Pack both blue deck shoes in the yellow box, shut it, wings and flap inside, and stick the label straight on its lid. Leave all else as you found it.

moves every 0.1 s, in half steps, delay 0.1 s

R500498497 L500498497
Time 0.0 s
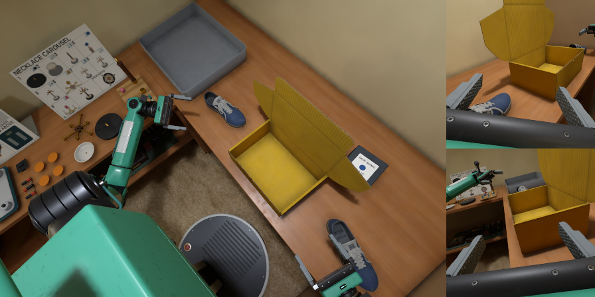C567 R538685237453512587588503547110e483695147 L437680356598508479478526406110e362687278

R500492497 L500492497
R500480497e500482500 L500478497e500482500
R500468497e499464502 L500466497e500464500
R500464497e499458502 L500462497e501458498
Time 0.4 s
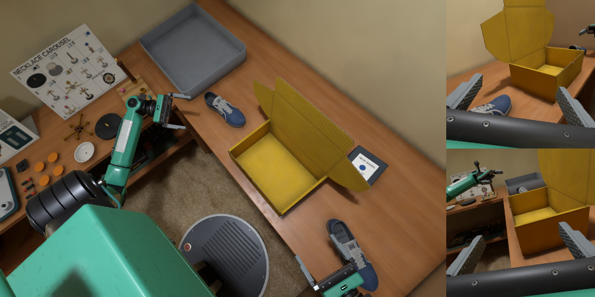C567 R538682237453512587588503547110e483694147 L437677356598508479478526406110e362686278

R500472497e500470500 L500472497e501470498
R501486498e500486500 L500486497e500486500
hold
hold
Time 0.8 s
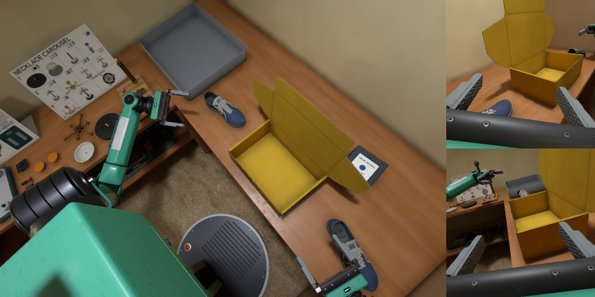C567 R539678237453512587588503547110e483687147 L437672356598508479478526406110e362679278

hold
hold
B498503498
B492511494
B485523487
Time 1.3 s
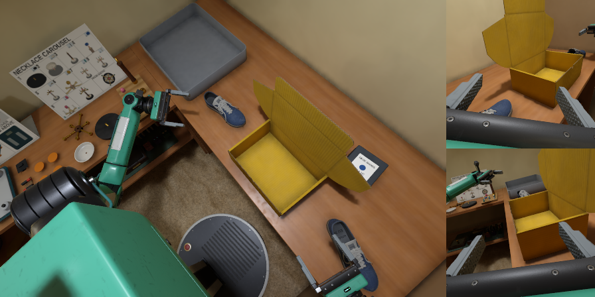C567 R539678237453512588588503547110e482687147 L437672356597508479478526406110e362679278

R490494499 L490498499 B478535481
B472543476
B469547474
B469549473
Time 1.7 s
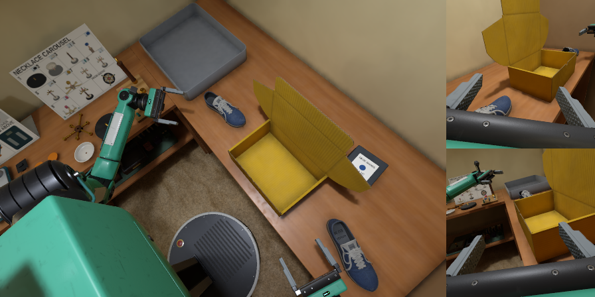C567 R524677235458512590591503542110e463687148 L429672359596508474473526407110e349679285

B471546474
B474541477
B479532482
B486521488
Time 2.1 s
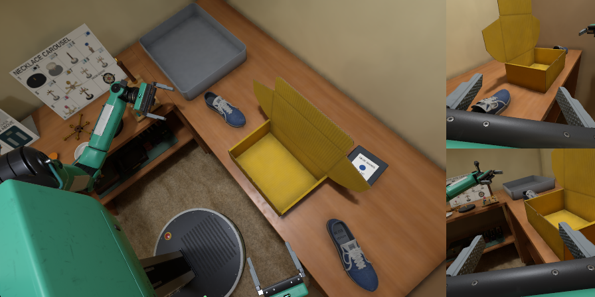C567 R502677234465512593594503535110e436687152 L417672365594507467466526410110e333679297

hold
hold
hold
hold
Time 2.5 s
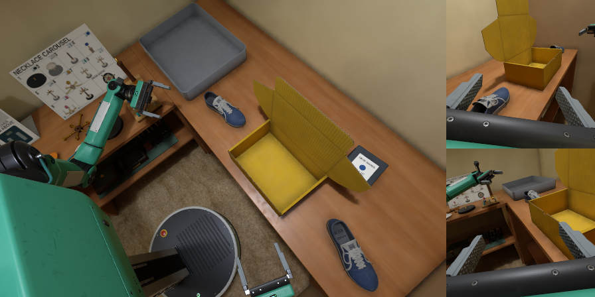C567 R497677234467512594594503533110e428687153 L415672366593508465464526411110e329679301

hold
hold
hold
hold
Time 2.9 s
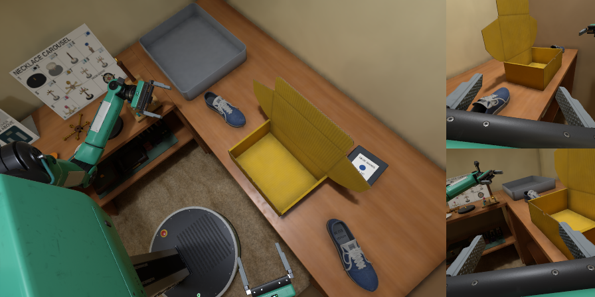C567 R497677234467512594594503533110e428687153 L415672366593508465464526411110e329679301

R541508498487500494484 L523508516506502515486
R579514496472498487468 L540516536510504529472
R596518497466498485500e615500487 L548520545513504534500
R595520498465498486480e613494493 L548522545513504534486
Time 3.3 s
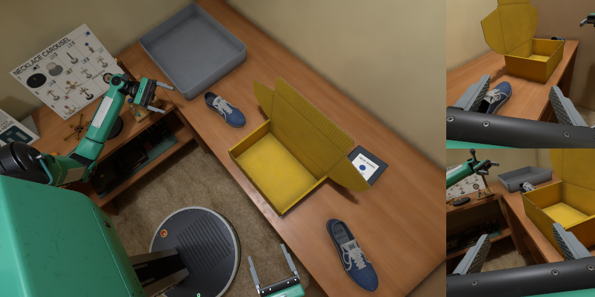C567 R506679234467523592594502533082e439688151 L419674370591519463459525412082e329677308

R592518496465498486500e612486494 L545520543512506536500
R590518495466498485484e609480494 L544520541512504536486
R592520496466498485500e605476499 L545522543513504534500
R595522496466498485489e604470506 L545524543513504534486
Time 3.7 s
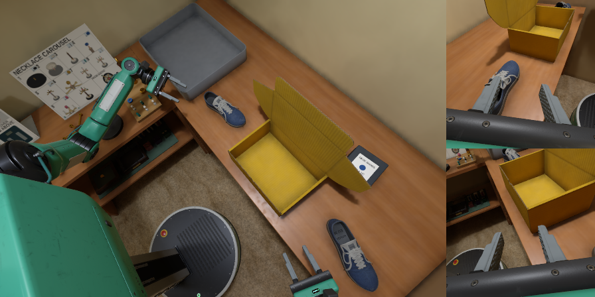C567 R527683234469550581594501535046e464685150 L430680381581545463450521416054e333670326

R595522496466498485500e599466509 L545524543515504536500
R593524497466498485500e594462516 L544524541515504536495
R589526499466496485500e589462522 L542526540513504534500
R587530502466496485500e582460527 L542528540513504534500
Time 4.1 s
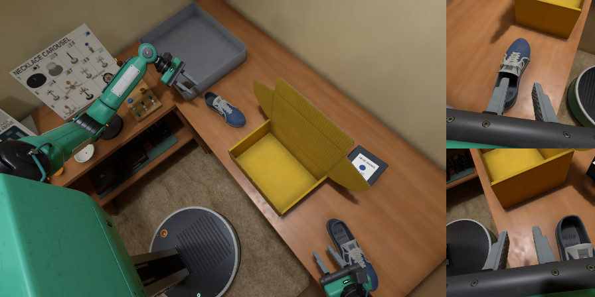C567 R548689233475572564593500537035e485678152 L440686390564569465442514420035e343662342

R579542506465498486500e571464533 L542530537513504534500
R565550510467498486500e555470538 L541532535513504534500
R535534508481498492500 L538542526513504534500
L530544517513504531500
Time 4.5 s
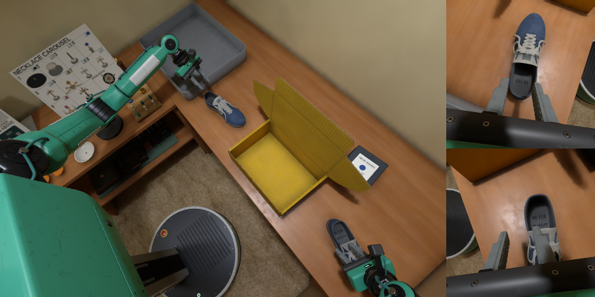C567 R565698235481588543592501539035e501670158 L450693399542586470436505423035e359655352

R497498497 L516526506510502519500
L503504500505500507500
hold
L498498499
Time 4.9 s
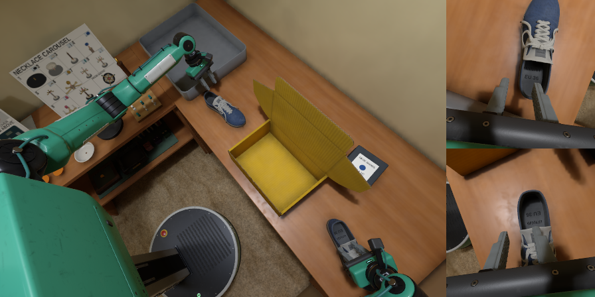C567 R567700235482590540592501540035e502669159 L454700402528593475434500425035e368653355

hold
hold
hold
L498496496
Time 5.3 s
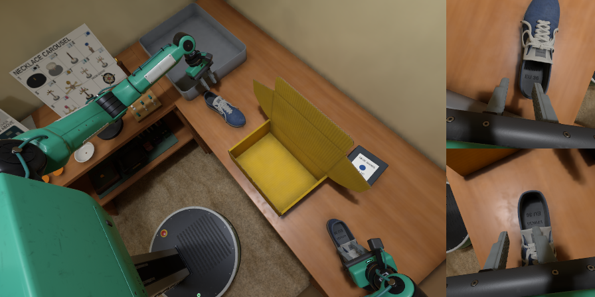C567 R567700235482590540592500539035e502669159 L454700402528593475434500425035e368653355

hold
hold
hold
R488524521500502500500 L498528496
R478548542500504500500 L501558493500502500500
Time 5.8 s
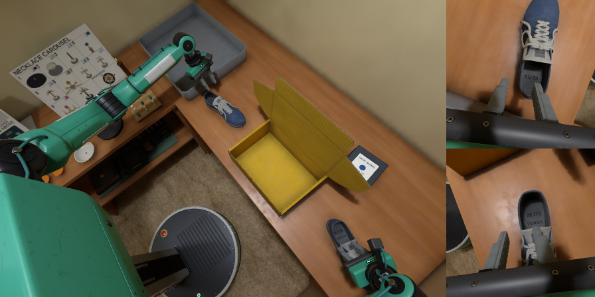C567 R567700235482590540592500540035e502669159 L454699402528593475434500425035e368653354

R480554540498504499500 L506564490
R499504502500500500500 L497486500
R497502500
hold
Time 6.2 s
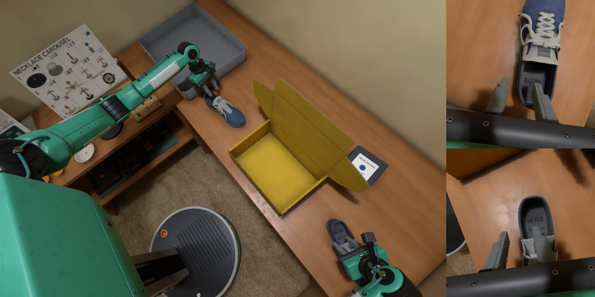C567 R565704238483590540592500538035e501671161 L454707401528593475434499425035e369655353

hold
hold
R496494507500502500500 L497508500500498500500
R490496515 L497520500500496500500
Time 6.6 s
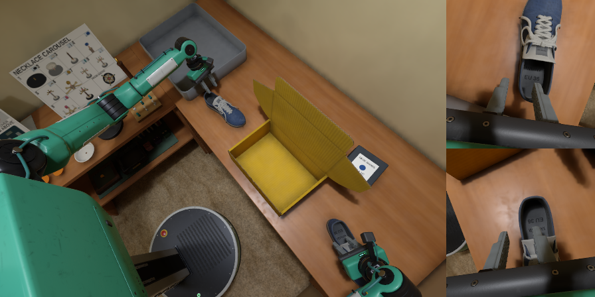C567 R565704239483590541592501538035e501671161 L454705401528593475434500425035e369655353

R486520523501502498500 L502534494
R487546525 L510544488
R489556522e487512525 L514544486
R492554519e489510525 L513540487
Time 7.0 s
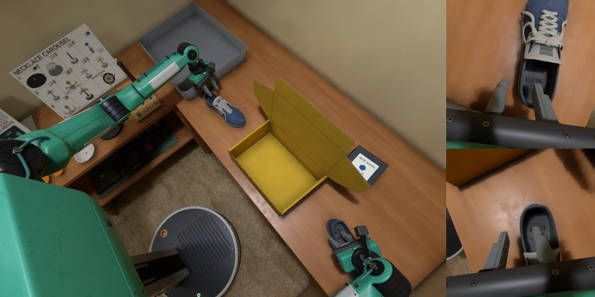C567 R563708243484590541593500537035e499672163 L455712400528593475435500424035e370657351

R491542514e492508519 L509530489
R494528508 L505522491
R496514505 L502510494
R497504500500500500500
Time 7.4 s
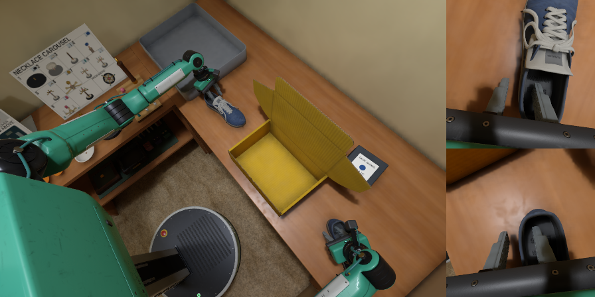C567 R561718247484590541593500537035e497674167 L457720398528593475435500424035e373659349

hold
R498498499500500500465 L498498499500500500465
R498498499
hold
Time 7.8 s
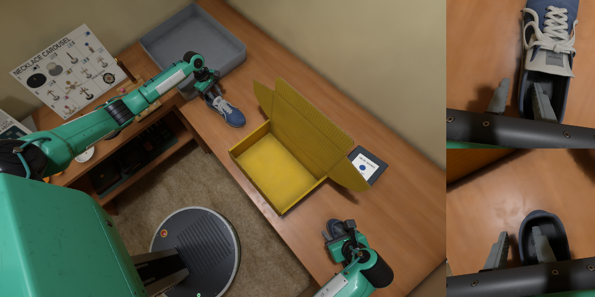C567 R561719247484590541593500537027e496674167 L457720398528593475435500424022e373659349

hold
R498498499 L500494500
R497474500499496502500 L500472497501502498500
R496444502499494502500 L499444494503504500500
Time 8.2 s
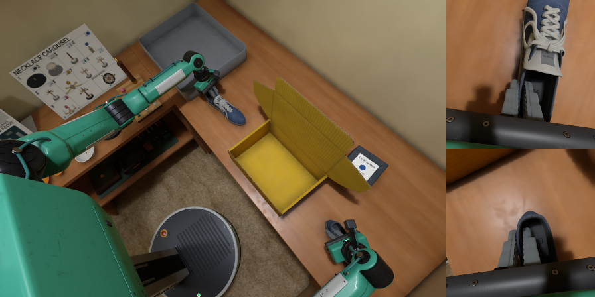C567 R561718247484590541593500537008e496674167 L457720398528593475435499424007e374659350

R488414508500488500500e522486508 L494416485501510498500
R479402516501482498500e526484516 L492402472501516498500
R473398527501480498500e530480523 L491400461500518500500
R469404531498478499500e540472518 L492402457498518499500
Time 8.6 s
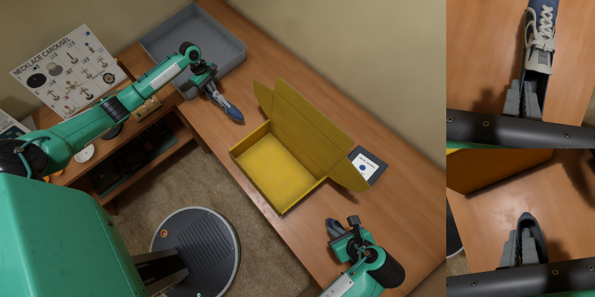C567 R559703250480590540589500545006e500672168 L457704395526593475429500429005e369656352

R470404530500478500500e557454501 L492404460498518499500
R475406524500480500500e566442487 L494408464497516500500
R487442510500488500500e545458490 L495442478497510500500
R494478501 L498478490
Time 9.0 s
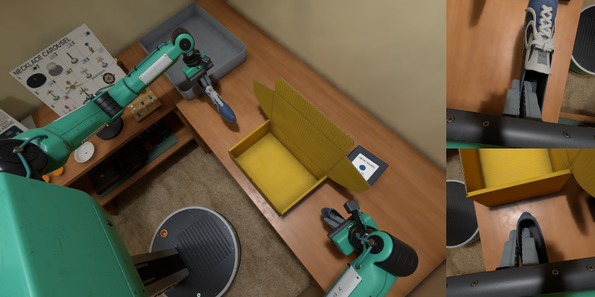C567 R552683256474590536581500558006e511663167 L455684387522593471421500439005e365652355

L500494497
hold
L498496499498500499500
hold
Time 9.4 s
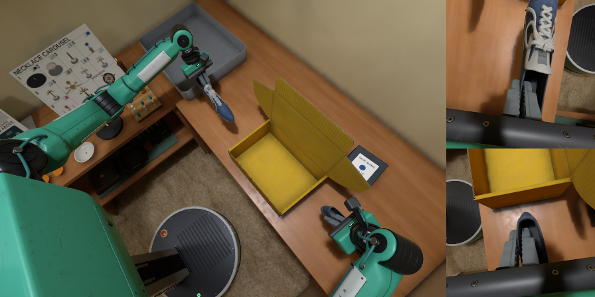C567 R552680256473590535580501560006e513661167 L455682386522593470420500440005e366652356

L498496496
R498496496
R498496496500500497500
hold
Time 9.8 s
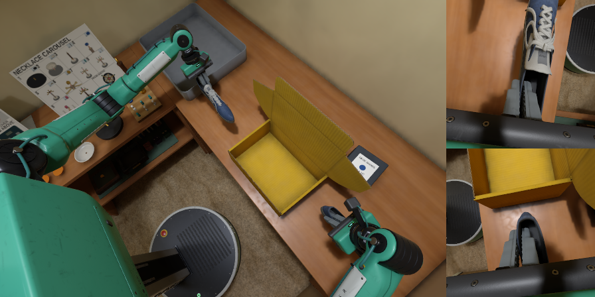C567 R552680256473590535580501560006e513661167 L455682386522593470420500440005e365652356

hold
R475496536e511488515
R451496571498502499500e510492537 L498496499498500499500
R442496585
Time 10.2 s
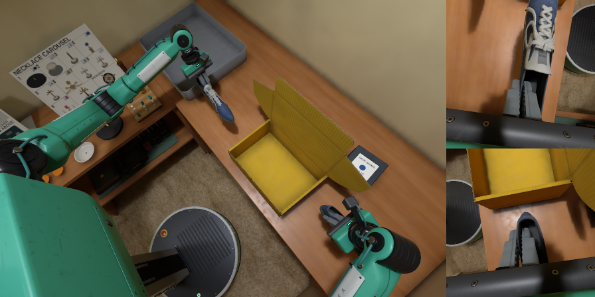C567 R550680259474590536580500559006e513661167 L455681386522593470420500440005e366652356

R443498588501502498500
R443496588501502498500
R444496583500502500500e484508572
R444496583500502500500e481508576
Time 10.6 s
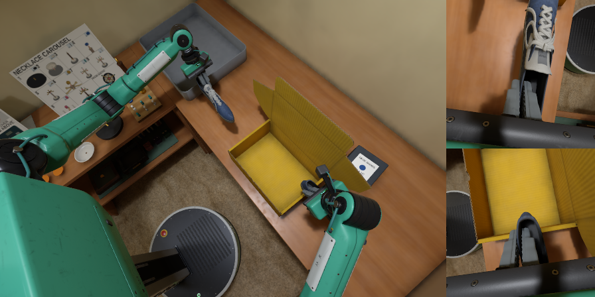C567 R537680279474590536581500558006e513662180 L455682386522593470420500440005e366652356

R442496585e483504574
R444496583500502497500e482500571
R444496583500504497500e480496574
R445496582e478492573
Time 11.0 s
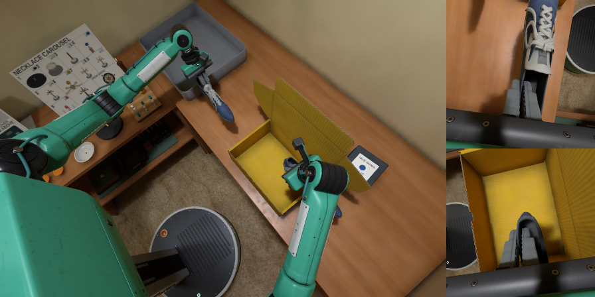C567 R525680298475590536582500557006e508663196 L455682386522593470420500440005e365652356

R445496582500502500500e475490573
R449496574
R454498568
R467508556
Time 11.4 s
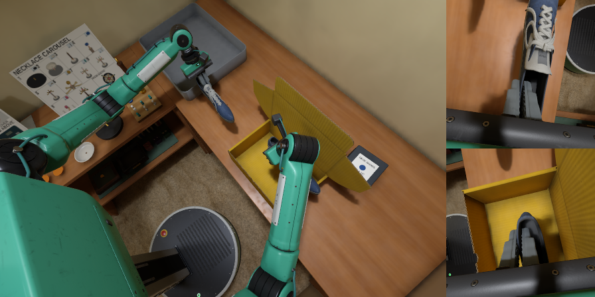C567 R513680317475590536583501556006e503661212 L455682386522593470420500440005e365652355

R478526542
R492550522501502498500
R502568510e479512506
R506578502e479514503
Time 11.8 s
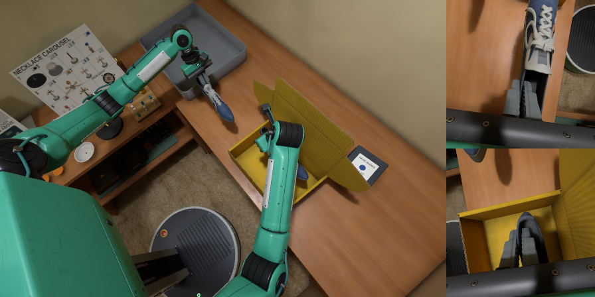C567 R508687327475590537583500555006e500660219 L455682386522593470420500440005e365652355

R506580499e482512503
R504576498e483510504
R501572498
R501560498
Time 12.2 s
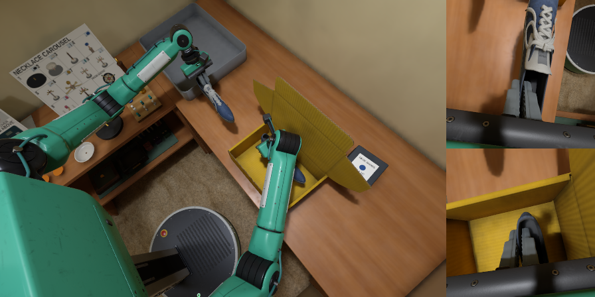C567 R509705328475590537583500555006e495663219 L455682386522593470420500440005e365652355

R501546496
R501530496
R501518496
R499506494
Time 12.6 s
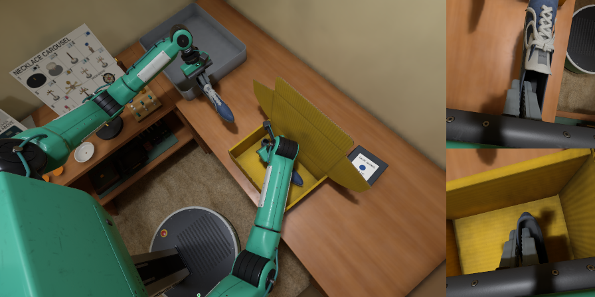C567 R510716329476590537583500555006e493665220 L455682386522593470420500440005e365652355

hold
hold
R500496497
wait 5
R500496497500500500518
hold
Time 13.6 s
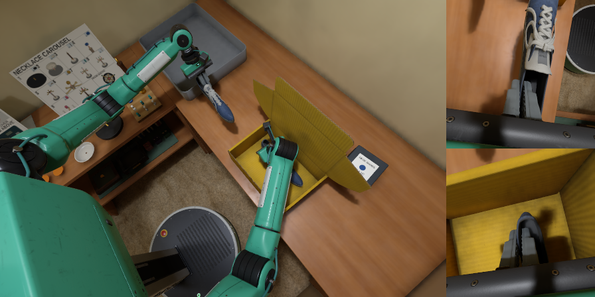C567 R510717329476590537584500555006e493665219 L455682386522593470420500440005e365652355

hold
hold
R505486491
R511462481
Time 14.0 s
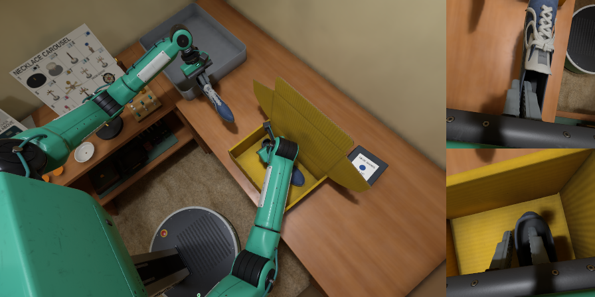C567 R510717329476590537584500555024e493665220 L455682386522593470420500440005e366652355

R515440473503496497500
R515430473508490494500e519500474
R508442481517478483503
R495464493531462469500
